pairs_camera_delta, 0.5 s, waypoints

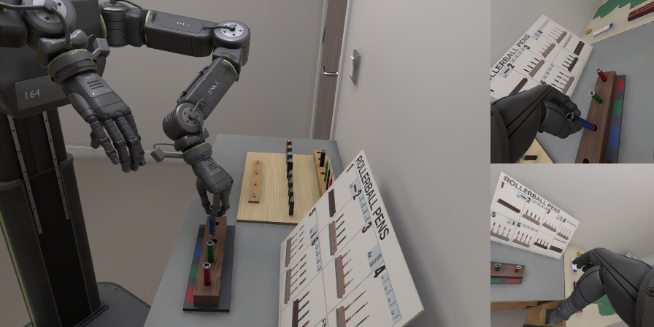R -193 -18 602, -2 88 47, 81 29 -51, 81, tips 13 -10 103, 18 89 104, 3 90 105, -11 90 102, -24 88 86. L -72 104 870, -3 88 47, -75 -32 57, 6, tips 12 -29 105, 20 -47 106, 5 -48 106, -8 -36 48, -19 -35 44. Base. Camera 616, 2 -89 -46

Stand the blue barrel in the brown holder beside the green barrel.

R: position x=+0 y=+0 z=+0 | L: position x=+1 y=+0 z=+2 grip=-6 thumb thumb_x=+0 thumb_y=-7 thumb_z=-2 index index_x=-1 index_y=+3 index_z=-1 middle middle_x=+0 middle_y=+4 middle_z=-2 ring ring_x=+0 ring_y=+0 ring_z=+0 little little_x=+1 little_y=+1 little_z=+0 | base forward=+0 left=+0 turn_left=+0.0
